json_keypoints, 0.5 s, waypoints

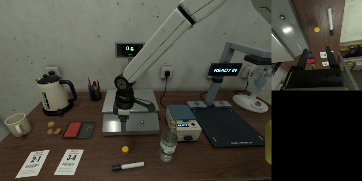R 581 170 183, 5 3 -100, -66 75 -2, 50. Camera 311 414 551, 56 -65 -52, -75 -67 2
{"arm": {"points": [574.4, 167.1, 302.9, 603.6, 143.7, 183.6, 557.7, 196.6, 182.5]}}

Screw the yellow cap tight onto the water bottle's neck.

{"arm": {"points": [578.9, 170.2, 177.1, 608.7, 152.6, 57.0, 548.3, 187.9, 57.2]}}
